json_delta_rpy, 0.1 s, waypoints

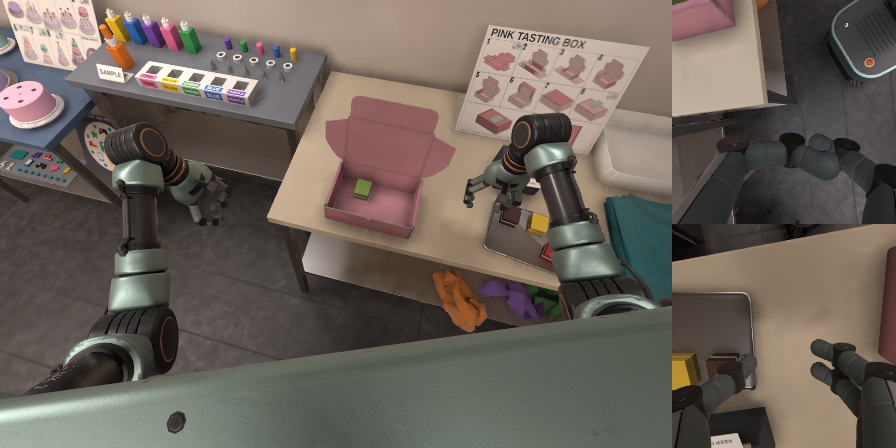R 484 -431 108, 0 0 -100, 48 88 0, 48, tips 0 -33 146, 12 32 147, -12 32 147. L 537 196 141, 5 -35 -94, -82 52 -23, 5, tips 0 30 138, 12 22 98, -12 -6 141. Base. Camera 119 -10 747, 49 -6 -87, -13 -99 0

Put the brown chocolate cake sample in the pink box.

{"right": {"position": {"x": 2.7, "y": -105.8, "z": -4.7}, "rotation": {"roll": -0.2, "pitch": -0.2, "yaw": -2.1}, "grip": 0.39, "thumb": {"thumb_x": 0.0, "thumb_y": -0.2, "thumb_z": 0.0}, "index": {"index_x": 0.0, "index_y": -0.2, "index_z": 0.0}, "middle": {"middle_x": 0.0, "middle_y": -0.2, "middle_z": 0.0}}, "left": {"position": {"x": 0.1, "y": 0.7, "z": -0.2}, "grip": 0.03, "thumb": {"thumb_x": 0.0, "thumb_y": 0.2, "thumb_z": 0.1}, "index": {"index_x": 0.0, "index_y": -0.3, "index_z": 0.6}, "middle": {"middle_x": 0.0, "middle_y": 0.1, "middle_z": 0.0}}, "base": {"forward": 0.1, "left": 0.0, "turn_left": 0.0}}
